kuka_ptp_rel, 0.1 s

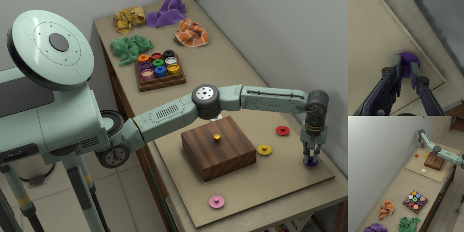R joints -8 99 95 46 -100 -93 -89, 890 -175 41, 0 0 -100, 78 -62 0, 14. Torso joints 617. Base. Camera 197 -1160 1290, 17 74 -65, 94 -31 -12

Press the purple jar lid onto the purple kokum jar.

PTP_REL {A1 0.08, A2 0.32, A3 -0.24, A4 -0.21, A5 -0.03, A6 -0.43, A7 0.08}
GRIP(0.3)
